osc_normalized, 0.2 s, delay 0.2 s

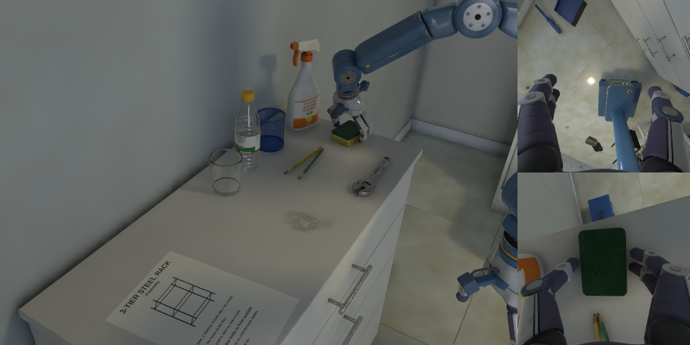R 549 -589 891, -26 -28 -93, -57 82 -9, 73, tips 0 -45 146, 12 45 147, -12 45 147. L 659 224 1017, 0 0 -100, 0 -100 0, 126, tips 0 75 145, 12 -74 147, -12 -74 147. Camera 1108 636 1623, -19 -81 -56, -98 22 2

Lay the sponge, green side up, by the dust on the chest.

[0.000, 0.000, 0.000, 0.000, 0.000, 0.000, -0.02, 0.000, 0.017, 0.000, 0.000, -0.029, 0.000, 0.000, -0.029, 0.000, 0.000, 0.000, 0.000, 0.000, 0.000, 0.000, -1.00, 0.000, 0.000, 0.000, 0.000, 0.000, 0.000, 0.000, 0.000, 0.000]
